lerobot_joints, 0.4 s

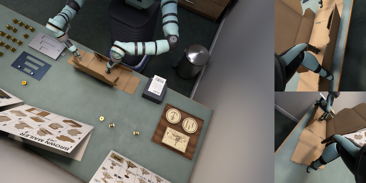R joints 55 23 -9 82 95 -112 -4, 584 -123 39, 0 0 -100, 32 95 0, 61, tips 13 -11 103, 13 89 104, 5 36 62. L joints 78 52 -64 96 99 -88 52, 538 141 31, -29 21 -93, -78 52 36, 81, tips 12 10 103, 18 -87 105, 4 -88 105. Torso joints 175. Base. Camera 977 441 1022, -34 -9 -93, -46 88 8
{"right_j1.pos": 54.9, "right_j2.pos": 23.1, "right_j3.pos": -8.9, "right_j4.pos": 81.9, "right_j5.pos": 94.8, "right_j6.pos": -112.0, "right_j7.pos": -4.4, "right_grip.pos": 76, "right_thumb_x.pos": 12.9, "right_thumb_y.pos": -10.8, "right_thumb_z.pos": 103.2, "right_index_x.pos": 13.2, "right_index_y.pos": 89.2, "right_index_z.pos": 103.6, "right_middle_x.pos": 5.4, "right_middle_y.pos": 36.4, "right_middle_z.pos": 62.5, "left_j1.pos": 78.0, "left_j2.pos": 52.3, "left_j3.pos": -64.1, "left_j4.pos": 95.6, "left_j5.pos": 99.0, "left_j6.pos": -88.5, "left_j7.pos": 51.7, "left_grip.pos": 100, "left_thumb_x.pos": 12.3, "left_thumb_y.pos": 9.8, "left_thumb_z.pos": 103.4, "left_index_x.pos": 17.9, "left_index_y.pos": -87.4, "left_index_z.pos": 104.8, "left_middle_x.pos": 3.6, "left_middle_y.pos": -87.6, "left_middle_z.pos": 104.6, "t1.pos": 174.9, "forward.pos": 0.0, "left.pos": 0.0, "turn_left.pos": 0.0}

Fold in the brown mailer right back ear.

{"right_j1.pos": 68.6, "right_j2.pos": 22.3, "right_j3.pos": -5.8, "right_j4.pos": 52.8, "right_j5.pos": 90.7, "right_j6.pos": -105.7, "right_j7.pos": -22.9, "right_grip.pos": 76, "right_thumb_x.pos": 13.3, "right_thumb_y.pos": -10.4, "right_thumb_z.pos": 103.4, "right_index_x.pos": 13.1, "right_index_y.pos": 89.6, "right_index_z.pos": 103.3, "right_middle_x.pos": 5.4, "right_middle_y.pos": 36.4, "right_middle_z.pos": 62.6, "left_j1.pos": 77.7, "left_j2.pos": 50.9, "left_j3.pos": -65.0, "left_j4.pos": 92.9, "left_j5.pos": 100.4, "left_j6.pos": -89.1, "left_j7.pos": 50.2, "left_grip.pos": 100, "left_thumb_x.pos": 12.1, "left_thumb_y.pos": 8.1, "left_thumb_z.pos": 103.9, "left_index_x.pos": 18.4, "left_index_y.pos": -89.6, "left_index_z.pos": 103.8, "left_middle_x.pos": 3.7, "left_middle_y.pos": -112.7, "left_middle_z.pos": 97.6, "t1.pos": 174.4, "forward.pos": -0.1, "left.pos": -0.1, "turn_left.pos": 0.0}
